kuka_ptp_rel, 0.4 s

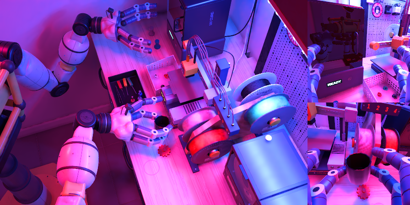R joints 94 6 -94 107 -157 78 -10, 767 221 183, 87 36 -35, 44 -88 17, 138, tips 29 -117 235, 29 47 235, -29 41 235, -29 -45 236. L joints 3 17 46 141 47 -64 80, 610 686 248, 99 10 4, 10 -100 0, 202, tips 29 117 235, 29 -117 235, -29 -117 235, -29 117 235. Torso joints 587. Camera 933 -525 1622, -13 50 -86, 98 22 -3

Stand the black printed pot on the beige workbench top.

R: PTP_REL {A1 -0.31, A2 5.69, A3 -3.07, A4 5.85, A5 -4.73, A6 6.57, A7 9.46}
R: GRIP(138.4)
L: PTP_REL {A1 0.45, A2 0.49, A3 0.09, A4 0.04, A5 -0.01, A6 -0.55, A7 0.52}
SET_torso({t1 -5.3})
